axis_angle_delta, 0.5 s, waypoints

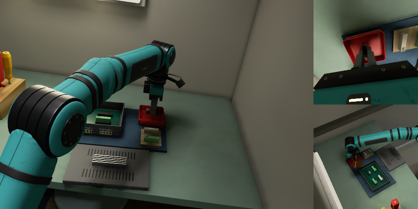R 786 -586 49, -1 0 -100, -97 24 1, 11. Camera -189 -276 653, 83 -27 -49, -24 -96 12

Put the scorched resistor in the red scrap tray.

position: -0.1 -0.1 -1.1; rotation: -0.70 -0.63 0.34 0.3; gripper: 3.1
